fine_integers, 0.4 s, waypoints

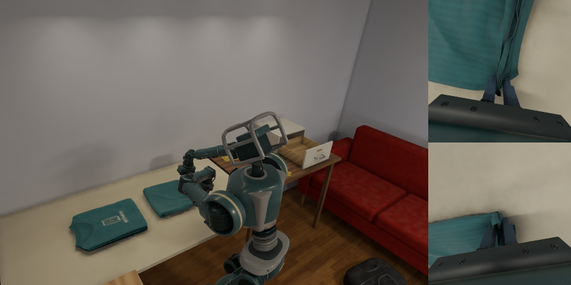R 647 -227 800, 18 14 -97, -35 -91 -20, 16. L 448 -153 801, 24 10 -97, -34 -92 -18, 16. Base. Camera -430 990 1944, 50 -73 -46, -81 -59 5
64720,-22652,79993,-29030,5568,-2269,1608,44779,-15299,80057,-29308,5524,-3299,1570,0,0,0

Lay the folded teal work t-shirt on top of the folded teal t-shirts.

64994,-22111,79862,-29082,5591,-2329,575,45077,-14588,79910,-29276,5541,-3244,544,7,15,3
